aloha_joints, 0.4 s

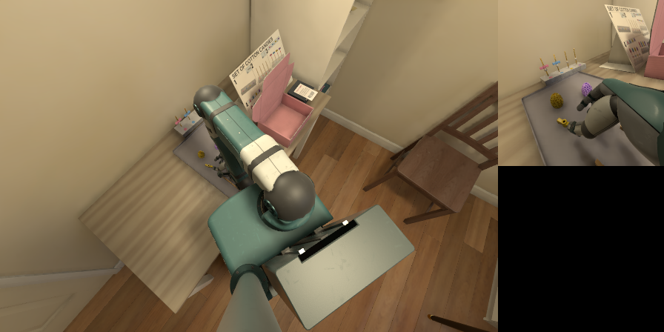R joints -7 86 127 -91 63, 436 80 44, 48 59 -64, 78 -63 0, 16, tips 16 25 124, 15 68 126, 6 43 74. Torso joints 795. Base. Head -30 66. Camera -8 144 943, 36 -20 -91, -49 -87 0
[-0.114, 1.494, 2.210, -1.595, 1.100, 0.16, 0.016, 0.025, 0.124, 0.015, 0.068, 0.126, 0.006, 0.043, 0.074, 0.795, 0.000, 0.000, 0.000, -0.515, 1.148]

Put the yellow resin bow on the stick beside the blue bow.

[-0.162, 1.518, 2.130, -1.539, 1.102, 0.16, 0.016, 0.025, 0.125, 0.015, 0.068, 0.126, 0.006, 0.043, 0.074, 0.795, 0.000, 0.000, 0.000, -0.515, 1.148]
